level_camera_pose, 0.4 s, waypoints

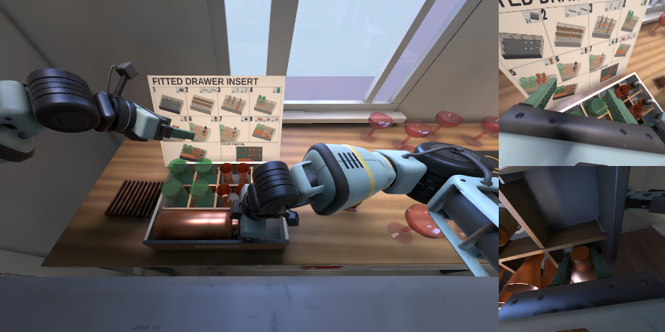R -30 446 149, -35 94 -1, 0 -1 -100, 35. L -192 287 355, 44 70 57, 80 -1 -60, 90. Base. Head 0 52. Camera 493, 0 79 62, 100 0 0
R493612287465594499500499400035 L452572339544570557580499440090 B500500500 E500500

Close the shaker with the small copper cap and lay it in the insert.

R493612287465594499500499400000 L452572339544570556579499439090
